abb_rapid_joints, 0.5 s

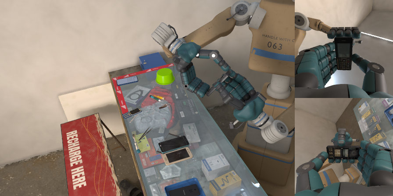R joints 47 50 90 -74 99 -62, 552 -212 407, 8 82 -56, 28 -56 -78, 104, tips 0 -67 180, 43 63 183, 14 63 183, -14 63 183, -43 63 183. L joints 42 -10 62 119 -77 163, 553 -169 388, -12 -82 56, 95 6 30, 49, tips 0 39 180, 43 -37 183, 14 -37 183, -14 -37 183, -43 -37 183. Torso joints 543. Camera 1428 85 1037, -65 -46 -61, -50 86 -12
T_ROB_R: MoveAbsJ [46.6,49.5,90.0,-73.6,98.9,-62.4], vmax, fine, tool0;
T_ROB_R: g_MoveTo 104.2;
T_ROB_R: Set_thumb [0.0,-67.5,180.4];
T_ROB_R: Set_index [42.7,62.6,183.5];
T_ROB_R: Set_middle [14.2,62.6,183.5];
T_ROB_R: Set_ring [-14.2,62.6,183.5];
T_ROB_R: Set_little [-42.7,62.6,183.5];
T_ROB_L: MoveAbsJ [41.7,-10.1,61.6,118.9,-77.3,162.7], vmax, fine, tool0;
T_ROB_L: g_MoveTo 49.4;
T_ROB_L: Set_thumb [0.0,38.6,180.0];
T_ROB_L: Set_index [42.7,-36.5,183.3];
T_ROB_L: Set_middle [14.2,-36.5,183.3];
T_ROB_L: Set_ring [-14.2,-36.5,183.3];
T_ROB_L: Set_little [-42.7,-36.5,183.3];
Set_torso [543.2];

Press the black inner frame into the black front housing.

T_ROB_R: MoveAbsJ [46.4,48.9,90.6,-74.1,98.7,-62.2], vmax, fine, tool0;
T_ROB_R: g_MoveTo 96.0;
T_ROB_R: Set_thumb [0.0,-62.9,180.4];
T_ROB_R: Set_index [42.7,60.6,183.5];
T_ROB_R: Set_middle [14.2,60.6,183.5];
T_ROB_R: Set_ring [-14.2,60.6,183.5];
T_ROB_R: Set_little [-42.7,60.6,183.5];
T_ROB_L: g_MoveTo 34.7;
T_ROB_L: Set_thumb [0.0,19.2,175.7];
T_ROB_L: Set_index [42.7,-27.2,181.4];
T_ROB_L: Set_middle [14.2,-27.2,181.4];
T_ROB_L: Set_ring [-14.2,-27.3,181.4];
T_ROB_L: Set_little [-42.7,-27.3,181.4];
